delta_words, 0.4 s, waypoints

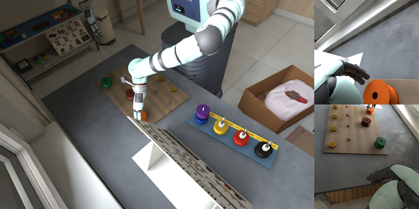R -363 599 1020, 30 89 33, 2 34 -94, 81, tips 13 -10 103, 18 89 104, 3 90 105. L -126 712 486, 0 100 0, 5 0 100, 66, tips 13 0 105, 20 -79 106, 5 -78 105. Base. Camera 1500, -6 80 60, 100 7 0

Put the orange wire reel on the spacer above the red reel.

R near 1t500500500i500500500m500500500 L down 13 cw 1t500500500i500500500m500500500 B500499500
